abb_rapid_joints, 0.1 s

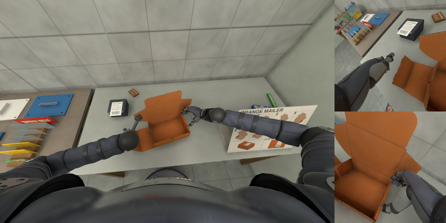R joints 45 51 -84 105 34 -29 57, 467 -120 120, -8 31 -95, 92 38 4, 70, tips 15 4 124, 21 89 125, 4 89 125, -12 89 121, -28 91 109. L joints 19 42 -67 131 12 -115 142, 315 190 140, 6 -21 -98, -31 -93 18, 0, tips 64 -96 80, 23 -81 105, 4 -84 111, -13 -78 106, -32 -69 91. Torso joints 848. Base. Head 0 58. Camera 120 0 765, 53 0 -85, 0 -100 0
T_ROB_R: MoveAbsJ [45.1,51.3,-84.2,104.7,33.8,-28.8,56.6], vmax, fine, tool0;
T_ROB_R: g_MoveTo 69.8;
T_ROB_R: Set_thumb [14.7,4.5,124.2];
T_ROB_R: Set_index [20.8,89.0,125.3];
T_ROB_R: Set_middle [4.3,89.5,125.3];
T_ROB_R: Set_ring [-12.3,89.4,121.3];
T_ROB_R: Set_little [-27.5,91.0,108.6];
T_ROB_L: MoveAbsJ [18.7,41.9,-66.6,130.9,11.7,-114.9,142.4], vmax, fine, tool0;
T_ROB_L: g_MoveTo 0.0;
T_ROB_L: Set_thumb [64.2,-95.7,79.9];
T_ROB_L: Set_index [23.0,-80.8,105.2];
T_ROB_L: Set_middle [4.5,-84.0,111.4];
T_ROB_L: Set_ring [-12.9,-78.2,106.0];
T_ROB_L: Set_little [-31.7,-68.8,91.0];
Set_torso [848.5];
Set_base [0.0,0.0,0.0];
Set_head [-0.1,57.9];

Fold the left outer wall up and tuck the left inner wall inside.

T_ROB_R: MoveAbsJ [45.1,51.4,-84.1,104.9,33.8,-28.8,56.6], vmax, fine, tool0;
T_ROB_R: Set_index [20.7,89.2,125.3];
T_ROB_R: Set_middle [3.9,89.2,125.3];
T_ROB_R: Set_ring [-12.3,89.4,121.1];
T_ROB_R: Set_little [-27.6,91.8,108.3];
T_ROB_L: MoveAbsJ [18.3,41.7,-62.2,129.2,17.3,-114.7,148.4], vmax, fine, tool0;
T_ROB_L: Set_thumb [64.5,-95.7,79.3];
T_ROB_L: Set_index [23.0,-80.7,105.1];
T_ROB_L: Set_middle [4.5,-83.8,111.3];
T_ROB_L: Set_ring [-12.9,-78.1,106.0];
T_ROB_L: Set_little [-32.1,-69.1,91.2];
